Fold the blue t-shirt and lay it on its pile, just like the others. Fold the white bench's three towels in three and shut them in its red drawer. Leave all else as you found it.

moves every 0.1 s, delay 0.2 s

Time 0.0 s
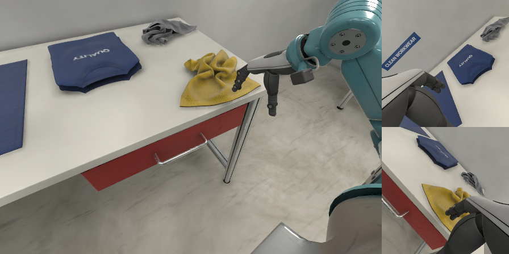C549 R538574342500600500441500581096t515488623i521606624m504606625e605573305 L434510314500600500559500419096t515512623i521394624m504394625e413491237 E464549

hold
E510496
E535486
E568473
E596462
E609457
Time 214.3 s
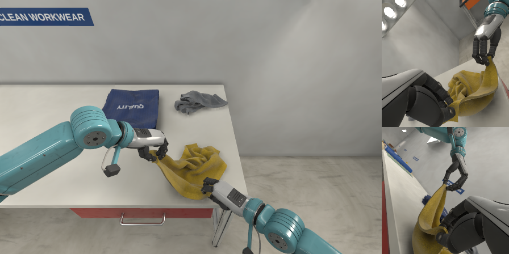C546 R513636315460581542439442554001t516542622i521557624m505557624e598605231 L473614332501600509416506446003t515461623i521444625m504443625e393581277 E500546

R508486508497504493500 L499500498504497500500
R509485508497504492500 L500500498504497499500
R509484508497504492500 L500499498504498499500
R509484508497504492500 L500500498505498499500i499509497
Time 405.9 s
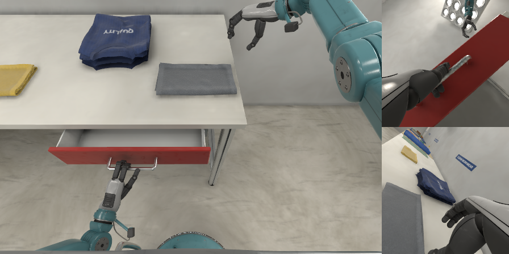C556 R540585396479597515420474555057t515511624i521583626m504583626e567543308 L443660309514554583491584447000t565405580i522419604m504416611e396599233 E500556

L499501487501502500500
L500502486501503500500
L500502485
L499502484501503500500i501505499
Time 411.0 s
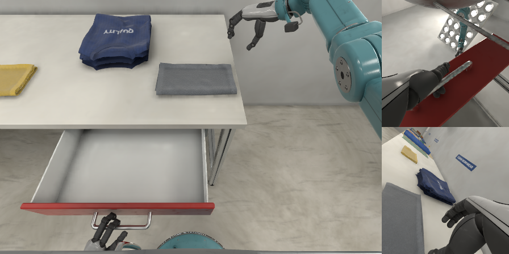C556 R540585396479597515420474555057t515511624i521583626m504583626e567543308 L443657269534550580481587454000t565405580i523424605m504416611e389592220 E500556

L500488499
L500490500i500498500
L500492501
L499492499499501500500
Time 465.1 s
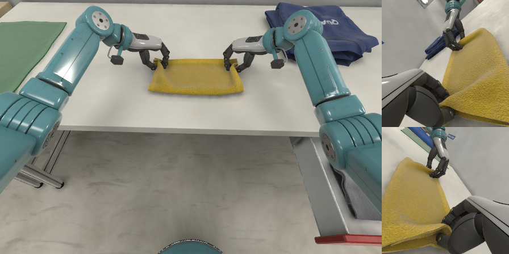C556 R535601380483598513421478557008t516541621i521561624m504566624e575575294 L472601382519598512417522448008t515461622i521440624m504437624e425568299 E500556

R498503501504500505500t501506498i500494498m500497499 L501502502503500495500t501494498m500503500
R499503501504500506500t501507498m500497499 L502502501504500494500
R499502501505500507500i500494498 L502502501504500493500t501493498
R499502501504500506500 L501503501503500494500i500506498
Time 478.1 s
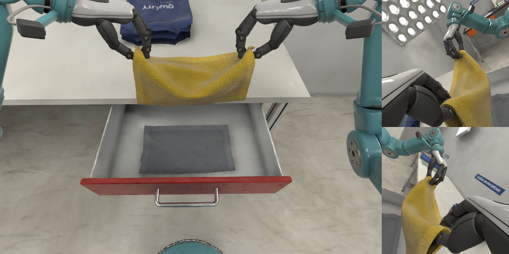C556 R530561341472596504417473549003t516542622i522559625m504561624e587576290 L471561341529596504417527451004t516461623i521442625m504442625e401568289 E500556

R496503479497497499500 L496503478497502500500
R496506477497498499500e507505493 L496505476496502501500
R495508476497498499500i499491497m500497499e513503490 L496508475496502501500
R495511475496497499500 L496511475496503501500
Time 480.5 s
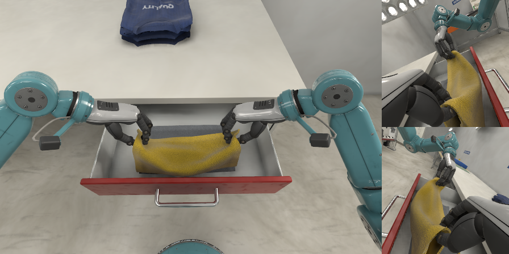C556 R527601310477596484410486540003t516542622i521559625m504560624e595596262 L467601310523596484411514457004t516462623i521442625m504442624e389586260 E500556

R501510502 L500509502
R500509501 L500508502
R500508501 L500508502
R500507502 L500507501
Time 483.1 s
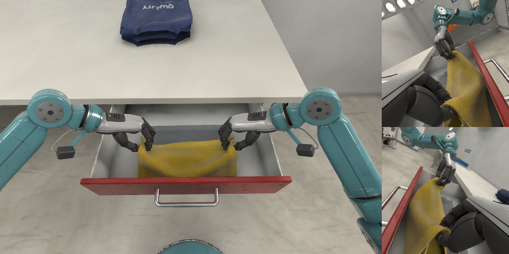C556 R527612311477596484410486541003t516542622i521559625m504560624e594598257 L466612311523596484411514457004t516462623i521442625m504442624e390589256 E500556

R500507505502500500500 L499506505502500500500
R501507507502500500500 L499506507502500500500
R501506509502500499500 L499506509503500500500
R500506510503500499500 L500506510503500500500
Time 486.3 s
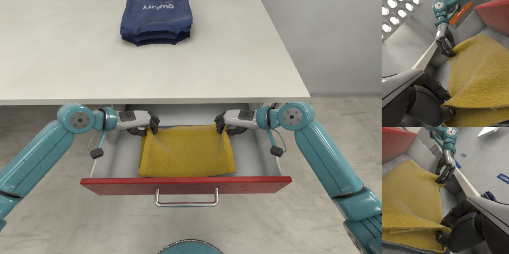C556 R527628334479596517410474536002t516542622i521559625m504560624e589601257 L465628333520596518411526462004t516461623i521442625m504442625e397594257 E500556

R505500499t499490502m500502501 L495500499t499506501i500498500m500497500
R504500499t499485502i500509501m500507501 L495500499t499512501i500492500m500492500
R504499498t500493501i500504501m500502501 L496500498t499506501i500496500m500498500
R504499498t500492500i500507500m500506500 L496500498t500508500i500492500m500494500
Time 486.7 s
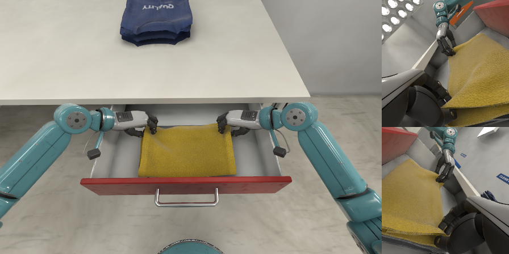C556 R529628334479596517410474536014t515533624i521562625m504563625e591601256 L463628333520596518411526462013t515467624i521439625m504438625e396594256 E500556

R505500499t500499500i500500499m500501500e500501496 L496499499t500501500i500498500m500499500
R505500499t500494500i500505500m500506500 L496499499t500506500i500494500m500493500e500501497
R504500499t500499500i500501500m500502500 L495500499t500501500i500499500m500498500
R504500499t500494500i500507501m500507500 L496500498t500507500i500494500m500493500
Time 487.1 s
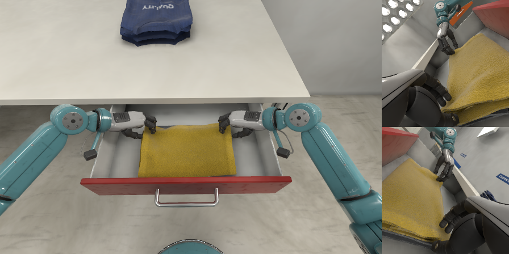C556 R531628333479596517410474536028t515525625i521568625m504568626e591601255 L461627332520596518411526462027t515474625i521432625m504432625e395593255 E500556

R504500499t500499500i500501500m500501500 L496500498t500502500i500499500m500499500
R504499498t500493500i500506500m500506500 L496500498t500507500i500494500m500494500
R505499498t500498500i500501500m500501500 L495499499t500501500i500499500m500499500
R504496499500501500500t500495500i500505500m500505500 L496496499t500505500i500495500m500495500
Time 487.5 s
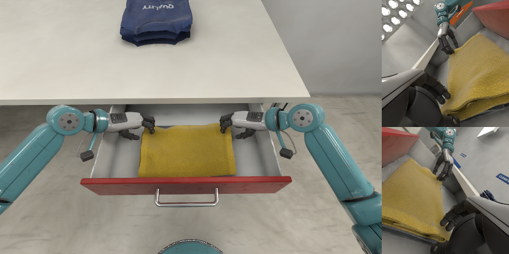C556 R533627333479596517410474536036t515522625i521572626m504573626e592601254 L460627332520596518411526462036t515479625i521428625m504428625e394593254 E500556

R503493499t500499500i500501500m500501500 L497493499500499500500t501501500i500499500m500499500
R502489498500501500500t500496500i500504500m500504500 L498489498t501504500i500496500m500496500
R502487498500501500500t500498500i500501500m500501500 L497487498499499500500t500502500i500499500m500499500
R502483497500502500500t500497500i500503500m500503500 L498483497500498500500t500503500i500497500m500497500
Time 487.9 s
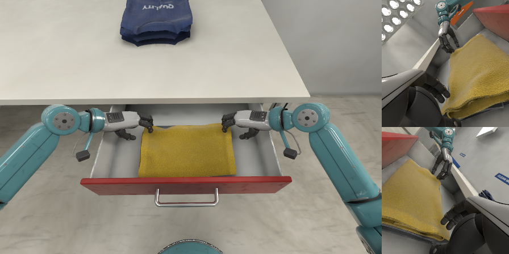C556 R534625332480596518411474537044t515518625i521576626m504577626e594600253 L458625331520596519412526461043t515482625i521424626m504424625e393592253 E500556

R502479497500504500500m500501500 L499479496500496499500
R501475496500505501500t501498500m500502500 L499475495500495499500t500502500m500498500
R500472495500506501500i500502500 L499472496500494499500t500502500i500498500m500498500
R500470496500506501500i500501500 L500470496500494499500
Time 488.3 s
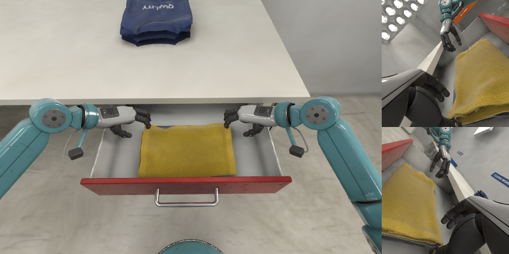C556 R535617331480596518413474541049t515515625i521579626m504579626e596599253 L458617330520596519414527457049t515485625i521421625m504421625e390590253 E500556

R501468497500507501500t500499500 L500468497500493500500
R500469498500507501500 L500469498500493500500
R500471499500507500500e497497510 L500471500500493499500
R500474501500506500500 L500474501500494499500
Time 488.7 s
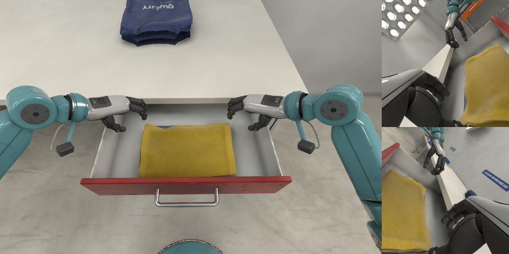C556 R535604329481596521417473549051t515514625i521580626m504580626e597598255 L457604328518596521418527449052t515486625i521420625m504420625e388588253 E500556

R500477502500506501500 L500477502500494499500
R500481502500505501500 L500481502499495499500
R500484502500504500500 L500484501500496500500
R499488502 L500488501500497500500
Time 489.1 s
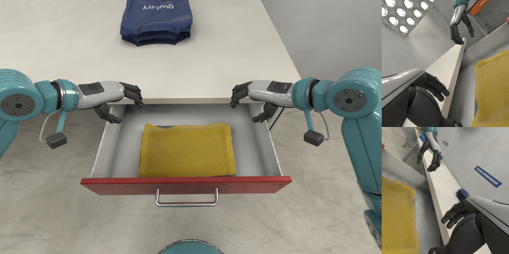C556 R536593330482596523423472557051t515513625i521580626m504580626e596596260 L457593329518596523424528441052t515487625i521420625m504420625e387585257 E500556

R499491501500502500500 L501491501500498500500
R500495501 L501494501
hold
hold
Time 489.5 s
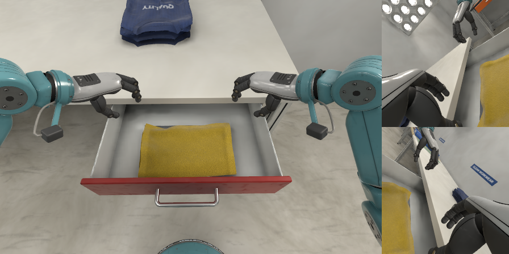C556 R535589330483596523425472560051t515513625i521580626m504580626e596595262 L457589329517596523426528439052t515487625i521420625m504420625e387584259 E500556

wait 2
R499502500499499500500 L501503501499501500500
R498505500498498499500t500499500i500501500m500501500 L502505501499502501500t500501500
R497507501498497499500 L503507501498503501500
R496508501498496498500 L503509501498504502500i500499500m500499500
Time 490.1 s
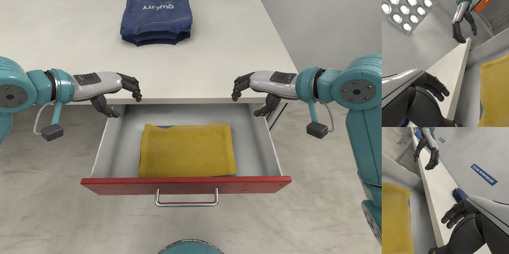C556 R535590330483596521424474559052t515513625i521580626m504580626e596594263 L458590329517596522425527439052t515487625i521420625m504420625e388584260 E500556

R496511501497495498500i500501500 L503511502497505502500
R496514501496494497500t500499500i500501500m500501500 L504513502496506503500t500501500i500498500m500498500
R495517501496493497500i500501500 L505517502496506503500m500499500
R495519501496493497500t500498500i500502500m500502500 L505520503495507503500t500502500m500498500
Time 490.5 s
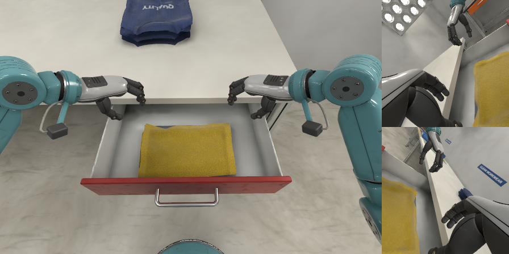C556 R534594331484597517420477555053t515513625i521581626m504581626e596594264 L459593330516597518421523443054t515487625i521419625m504419625e389584261 E500556

R496522502495492496500 L505522502495508504500m500499500
R496525502494492496500 L504524502495509504500i500499500m500499500
R498527501496493497500t500499500 L502526502496507503500
R499527500498496498500 L501527501497504502500
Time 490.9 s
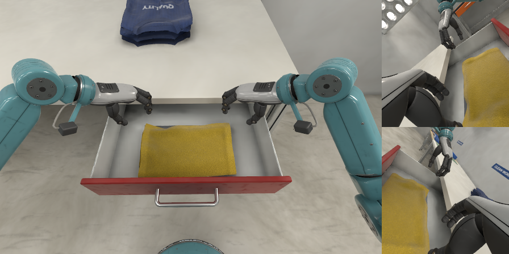C556 R532604331489599507412487546057t515511625i521583626m504583626e594594267 L461604330511599508413514452057t515489625i522418625m504417625e392585265 E500556

R500526500499498499500 L501527500
R500525500 L500525500
R500523500 L500523500
R500521500 L500521499
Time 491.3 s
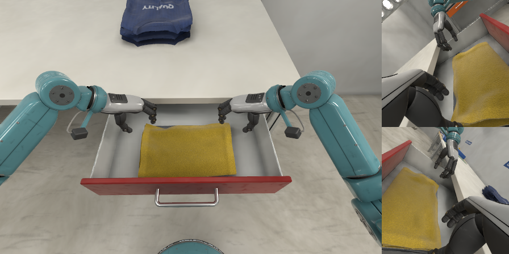C556 R532615331490599505410489542057t515511625i521583626m504583626e593596264 L461615331510599505411511455057t515489625i522417625m504417625e394588264 E500556

R500517500e495506494 L500517500
R500514500 L500514500
R500512500 L500512501
R500510500 L500510500
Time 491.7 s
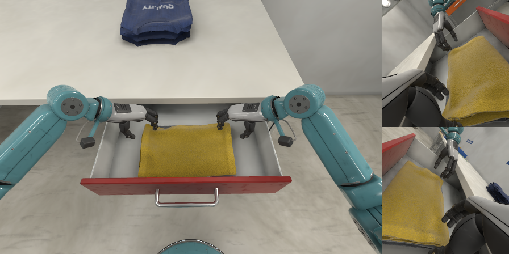C556 R531622331490599505410489543057t515511625i521583626m504583626e592597262 L461622331510599505411511455057t515489625i522417625m504417625e395590262 E500556

R500506500 L500506500
R500503500 L500503500
R500503500 L500503500
R500504500 L500504500
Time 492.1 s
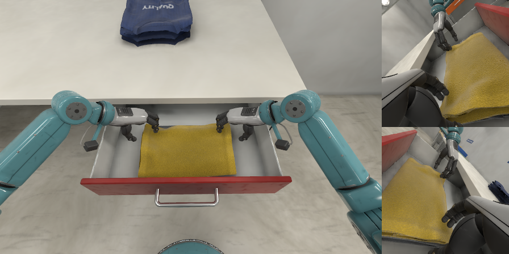C556 R532625331490599505410489543057t515511625i521583626m504583626e591598260 L461625331510599505411511455057t515489625i522417625m504417625e395591261 E500556

R500505500 L500505500
R500506500 L500505500
R500505500 L500505500
R500504500 L500505500
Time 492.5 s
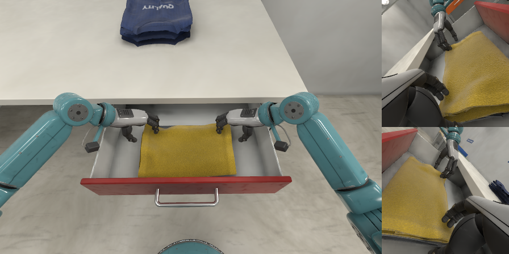C556 R531627331490599505410489543057t515511625i521583626m504583626e591599260 L461627331510599505411511455057t515489625i522417625m504417625e396591261 E500556

R500503500
R500503500 L500502500
hold
hold
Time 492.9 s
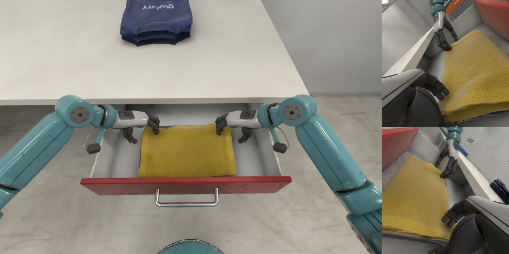C556 R532629331490599505410489543057t515511625i521583626m504583626e591599259 L461629331510599505411511455057t515489625i522417625m504417625e396592260 E500556

hold
R499500500t500502500i500499500m500499500 L501502500t500498500i500501500m500501500
R499501501t500506499i500496499m500497499 L501503500t501494500i499504500m500502500
R498502501t500504500i500496500m500496500 L502503501500500499500t500496500m500504500
R498502501t500504500m500497500 L502503501t500496500m500502500
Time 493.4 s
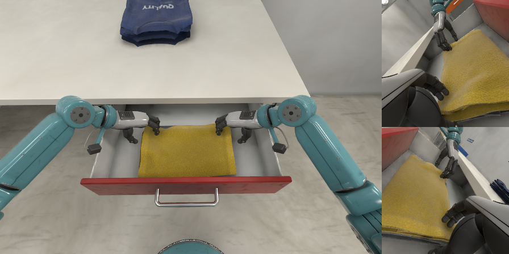C556 R531629331490599505410489543056t515511625i521583626m504583626e591599259 L462630331510599505411511455056t515488625i522417625m504417625e396592260 E500556

R498501501t500501500i500498500 L502503501501500499500t500499500i500502500m500502500
R498501501t500504500i500495500m500495500 L502502501501500499500t500496500i500505500m500505500
R497501501500500501500t500500499i500499500m500499500 L502501501
R497500501t500505500i500497500m500498500 L502500501500500499500t500496500i500505500m500505500
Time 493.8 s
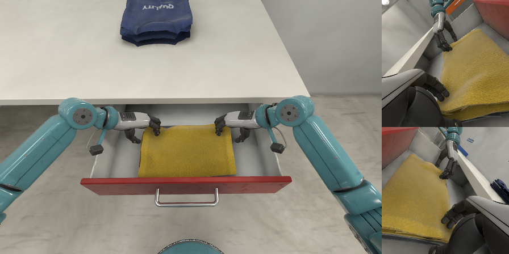C556 R530630331490599505410489543048t515516624i521578625m504579625e590599260 L462631331511599506412513455049t515484625i521421625m504420625e397592260 E500556

R498500501500500501500t500501500i500498500m500498500 L502500502501500498500t500499500i500501500m500502500
R498500501501500501500t500504500i500495500m500495500 L502500502t500494499i500505499m500502499
R498500501501500502500t500504500i500495500m500495500 L502501501501500498500t501488498i500508499m500504499
R498500501501500502500i500495500m500495500 L502501501t501484497i500511498m500506499
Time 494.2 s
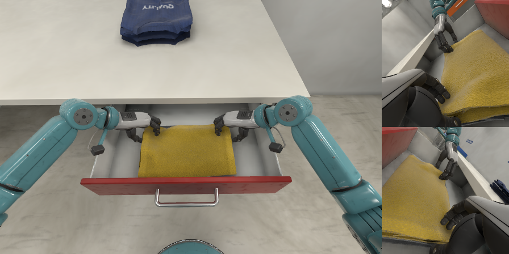C556 R529630332489599505410488542041t515519624i521575625m504576625e589600260 L463631332513599507412515455040t515481625i521426625m504425625e397593260 E500556

R498501502501500502500t500503500i500495500m500495500 L502500501501500498500t501487497i500509498m500506499
R498501502501500502500t500503500i500495500m500495500 L502500501501500498500t500490497i500508498m500506499
R498500501501500502500t500503500i500495500m500495500 L502501501501500497500t500494498i500506499m500505499
R498500501501500503500t500504500i500495500m500495500 L502501501502500497500m500504500
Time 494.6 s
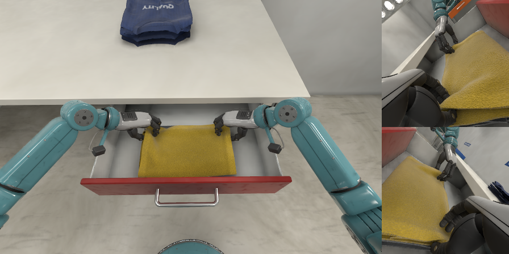C556 R528630333486599507411484542030t515523624i521568625m504569625e589600259 L464631332516598508412518455015t516464621i521437623m504432624e398593259 E500556

R498501501502500503500t500504500i500496500m500495500 L502500501502500496500t500497500i500504500m500503500e503505494
R498501500502500504500t500504500i500495500m500494500 L502500501502500496500t500496500i500504499m500503500
R498501500502500504500t500504500 L502501501503500495500t500495499i500504499
R499501501502500505500t499504500i500495500m500495500 L501501501503500494500t500495499i500505499m500503500
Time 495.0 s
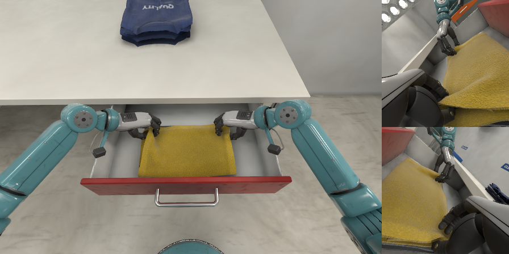C556 R527630333482598509411480542022t516527624i521563625m504564626e589601259 L465631333521597510413524456009t516462621i521440623m504436624e398595258 E500556

R499501501503500506500t499504500 L501501500503500493500t500495499m500503500
R498501501503500507500t500504500i500495500m500495500 L501501501504500493500i500506499
R499501500502500505500t500505500i500494500m500494500 L501501500503500494500t500494498m500503499
R500501500502500503500t500505500i500494500m500494500 L501501500502500496500i499507498m500503499
